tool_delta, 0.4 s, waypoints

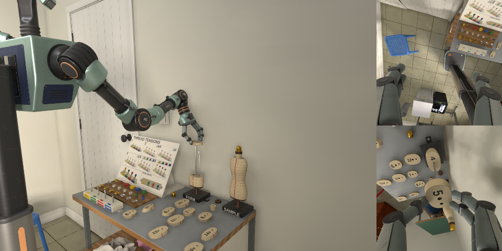R 32 282 1236, 35 90 -26, 76 -11 64, 41, tips 0 -30 145, 12 31 147, -12 27 146. L -739 43 1365, 0 100 0, 87 0 -50, 126, tips 0 75 145, 12 -74 147, -12 -74 147. Base. Camera 591, 0 16 99, 100 2 0

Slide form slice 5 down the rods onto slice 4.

R550488608500501500485t500510498i500489498m500494499 L500500500 B500500500
